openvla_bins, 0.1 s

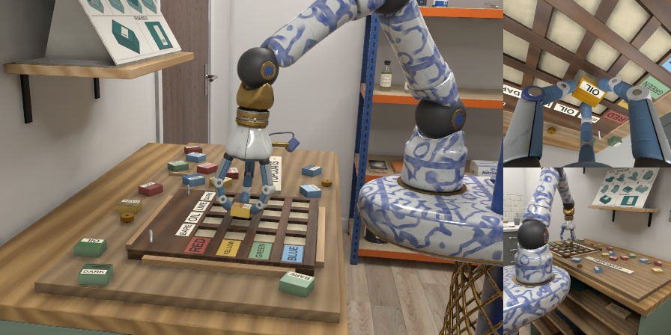R -17 67 986, -11 97 24, -13 22 -97, 38, tips 0 -26 146, 24 13 147, -24 13 147. Base. Camera 418, 3 -96 -28

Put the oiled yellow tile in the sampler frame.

128 128 129 131 128 128 42 128 128 128 128 128 128 128 128 128 128 128 128
